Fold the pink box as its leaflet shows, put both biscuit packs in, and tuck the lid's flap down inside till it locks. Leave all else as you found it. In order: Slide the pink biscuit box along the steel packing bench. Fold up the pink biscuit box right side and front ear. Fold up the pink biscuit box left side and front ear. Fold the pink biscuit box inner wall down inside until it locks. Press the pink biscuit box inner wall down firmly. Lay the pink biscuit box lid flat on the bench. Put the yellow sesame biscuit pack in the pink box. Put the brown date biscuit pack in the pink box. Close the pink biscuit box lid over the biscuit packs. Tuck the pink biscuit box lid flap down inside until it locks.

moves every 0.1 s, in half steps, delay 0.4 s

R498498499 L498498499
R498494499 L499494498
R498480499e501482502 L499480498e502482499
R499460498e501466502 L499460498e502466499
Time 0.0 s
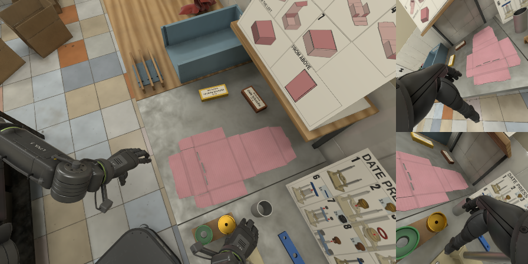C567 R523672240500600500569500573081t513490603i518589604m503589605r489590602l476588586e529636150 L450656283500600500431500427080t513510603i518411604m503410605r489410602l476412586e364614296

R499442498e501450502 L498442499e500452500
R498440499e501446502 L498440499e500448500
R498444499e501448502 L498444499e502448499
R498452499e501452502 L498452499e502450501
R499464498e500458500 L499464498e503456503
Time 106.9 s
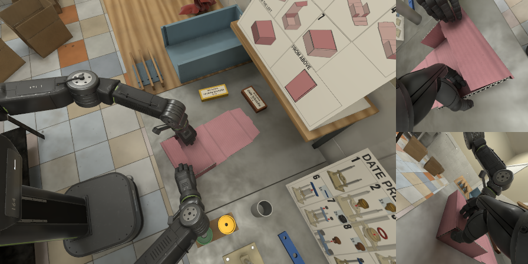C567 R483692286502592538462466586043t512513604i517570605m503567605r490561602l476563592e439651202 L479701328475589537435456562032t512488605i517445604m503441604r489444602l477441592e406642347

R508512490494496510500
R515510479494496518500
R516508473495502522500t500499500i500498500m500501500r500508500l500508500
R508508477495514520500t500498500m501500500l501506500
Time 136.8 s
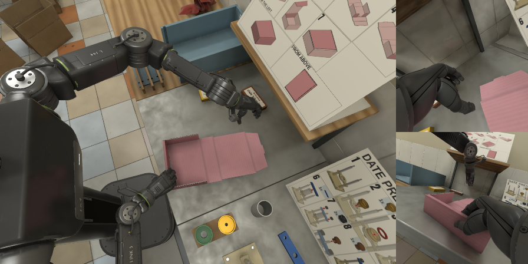C567 R467696291515579560581456538002t517534603i516551606m504547605r490542601l477544592e451668181 L542676336511598482407504464055t512494605i518427605m503427605r490426602l476424592e449624372

R501500498500472500500t496530483r501498499e537468484
hold
hold
R498498499500496500500
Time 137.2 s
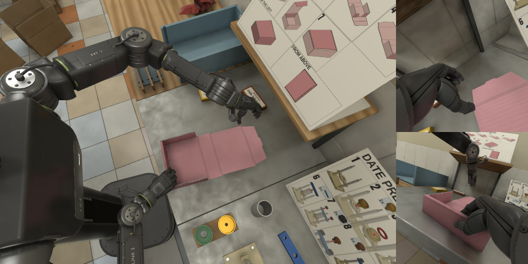C567 R467696291511579560579456543002t516534604i517551606m504547605r490542601l477544592e452667180 L542676336511598482407504464055t512494605i518427605m503427605r490426602l476424592e449624372

hold
Rt495530483
hold
L504512507498498507500
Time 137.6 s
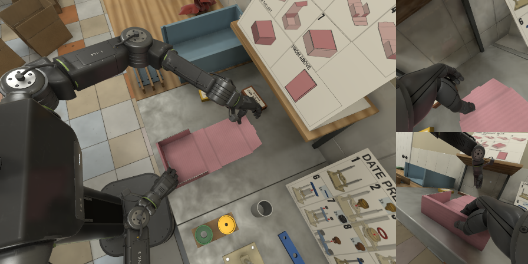C567 R467696291504579561574457551003t516534604i518551606m504547605r490543601l477544592e457663178 L542676336511598482407504464055t512494605i518427605m503427605r490426602l476424592e449624372

L514536523492496519500
L520558530489494528500
L520568528487494530500
L513572517489496528500
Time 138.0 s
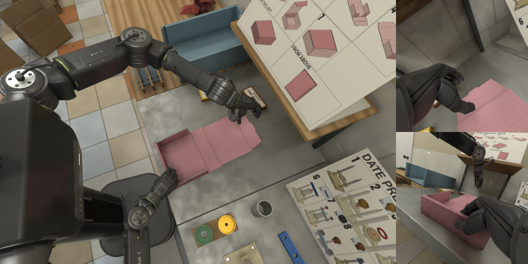C567 R467696291504579561574457552003t515533604i518550606m504547605r490544602l477544592e457663178 L542676336511598482407504464055t512494605i518427605m503427605r490426602l476424592e449624372

L507570511492498523500
R498498501 L503566503492500519500
Rt495530483m500491496 L496562499494500516500
L488548495495500512500
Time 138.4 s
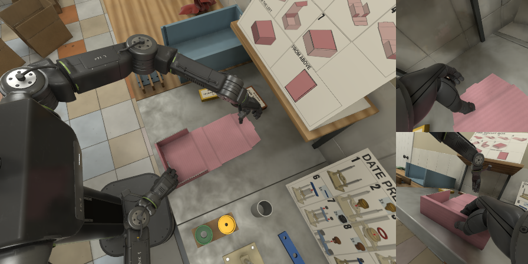C567 R467696291504579561574457552003t515533604i518550606m504547605r490544602l477544592e457663178 L545687340495597475409485461055t512494605i518427605m503427605r490426602l476424592e454627365

L475530490e496508501
L468514488503500497500
L466504488507500488500
R498498501500500500500t494529483 L470500489510500477500
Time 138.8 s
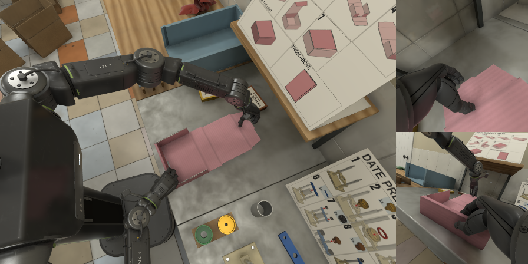C567 R467696291504579561574457552003t515533604i518550606m504547605r490544602l477544592e457663178 L545697341486595471411475462055t512494605i518427605m503427605r490426602l476424592e457631358

R501498502497500505500 L477500490513500470500
R505498503494500508500 L479500489515500463500i500503500
R505498505490500511500 L483502490515500461500i500505501
R507498504491500513500 L481502491516500459500i500507501
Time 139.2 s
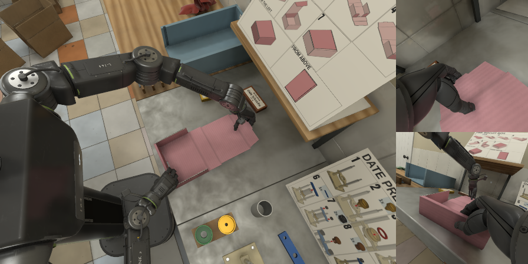C567 R467696291504579561574457552003t515533604i518550606m504547605r490544602l477544592e457663178 L541700339488595473410478462056t512494605i518425605m503427605r490426602l476424592e455632361

R508496506491500513500 L480500489516502459500i500509501
R508496506491500513500 L479500489518502458500i500511501
R508496508489500513500 L476500488518502458500t500497500i500506501m500501500r500504500e462540512
R508498508489500513500 L472500487515500457500t501491500i500508501m500503500e461542508
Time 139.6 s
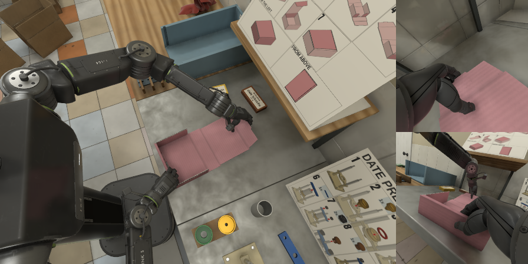C567 R467696291499582558576463553003t515533604i518550606m504547605r490544602l477544592e459662179 L539700338508598482408500460058t512494605i518421605m503427605r490426602l476424592e449633368

R508498508488500511500 L466500482515500457500t501486499i500510501m500504500
R507498504492500508500 L458498480514500465500t500503500i500507500m500499500r500497500
R505498503495500505500t495532483i498479489m500494497 L451500478508502477500i500508500
L456502481i500508500
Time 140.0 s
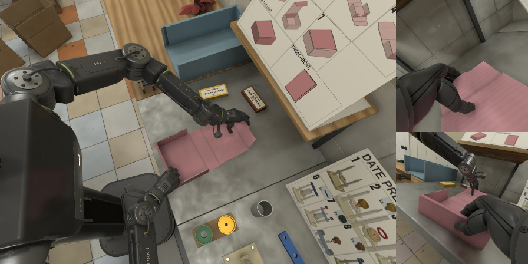C567 R468696292492584553579473555003t514531604i518549606m504546605r490543602l477544592e463660181 L537699337531595492411525462056t512493605i518420605m503427605r490428602l476424591e443639371

Li500508501r500499500l500502500
L488504495i500507501
Ri497481490 Lm500501500l500501500
hold
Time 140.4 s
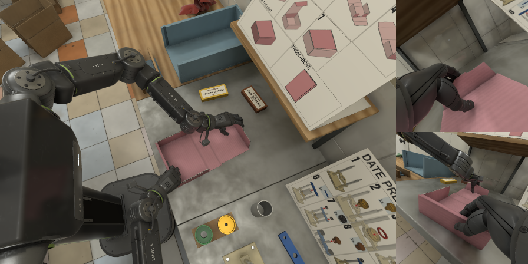C567 R469696292488586549580479556003t513531604i518548605m504546605r490543602l477544592e467659183 L530698334548588498418544465054t513492605i518423605m503427605r490427602l477423591e436645373

Lt500501500i500506500l500499500
hold
Rt497525488i498485493m500495497r500498499 L499500504502498499500t500504500i500502501m500497500r500497500l500497499
Rt498509497i499495498m500498499r500499500 L504498524503492497500t500511499i500495501m500492500r500492500l500493497
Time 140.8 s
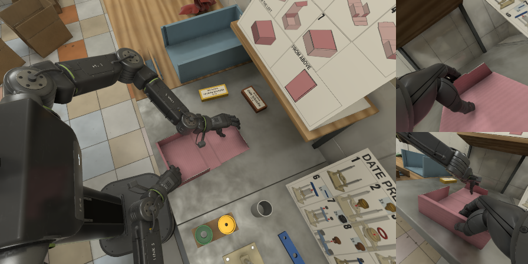C567 R469696293487586549580480556004t513531604i519548605m504546605r490543602l477544592e467659183 L528699333549587498418545465054t513494605i518427605m503427605r489426602l477425591e434646374

Rt500499500i500501500m500501500r500501500l500501500 L511490543503488497500t500516499i500493501m500489500r500490500l500491496
Ri499501500m500501500r500501500l500502500 L524470552498488507500t500517498i500492500r500492500
R498496501498500501500t499498500i500502500m500502500r500502499l500503500 L533444547491490519500t498513497i500492499e523448517
R503472503496506509500t499498500i500502500m500502500r500502500l500503500 L533414533488494524500t498503499i500494499e530430521
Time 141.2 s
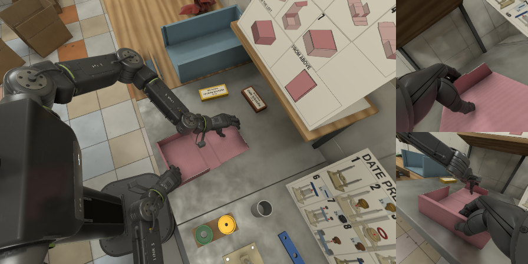C567 R469696293488586549580480556004t513531604i520548605m504546605r490544602l477544592e467659183 L528699334549587498418545465056t513495605i518426606m503425605r489425602l477423591e434646374

R505444503493510520500t499495500i500505500m500506500r500505500l500507500 L526400520488496524500t499496501i500498499e528426521
R509416502492512523500t500490500i499510500m500511500r500510500l499513500 L509412520490488515500t500494502i500501500e515446517
R511408495493506520500t500486500i499514500m500512500r500514500l500514501 L495438528489478507500e504468514
R536426472497490511500t500487500i499513500m500513500r500518500l500516500 L485466539490466503500
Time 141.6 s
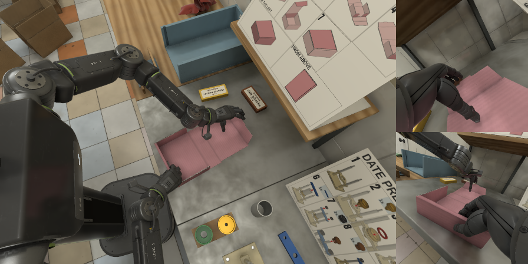C567 R469696293487586549580480556009t513528605i519551606m504548605r490546602l477547592e467659183 L533693341544590499418540458080t513512603i518415606m503416605r489416603l477415587e435643375

R564454446501474504500m500510500l500512500 L481486544490458501500
R590474427506462500500e514378403 L479494547490454501500
R600482416510458499500e507368409 L479498545489454499500
R597484421512462499500e506376430 L480498542489458499500
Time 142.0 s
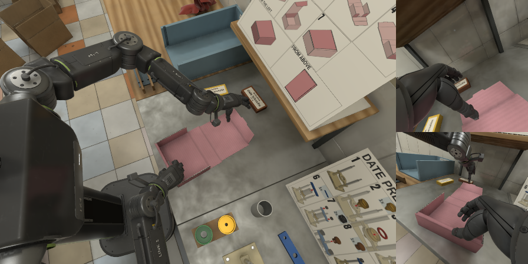C567 R471681292478586546584493553035t513515605i518564606m504561605r490560602l477562592e475652185 L534680346537593496420529447078t513507604i518415605m503416605r489416602l477415587e437633379

R587486430512468497500 L482500540491464498500
R577488440511474495500 L481500538492466500500
R554490461507484496500 L482500542492462500500
L480500542490458501500e511478501
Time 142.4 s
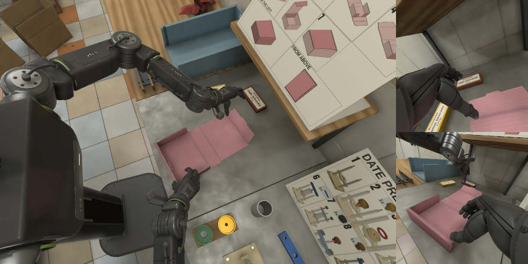C567 R484678281469585543572492569044t513511605i518568606m504567605r490568602l477570592e477637173 L531679353537593499435526429078t513506605i518415605m503416605r489416602l477415587e436633379

L481498544490456501500e525432508
L479498547489454499500e539400506
L478496551490454501500e538396502
L477496554490452501500e534408495
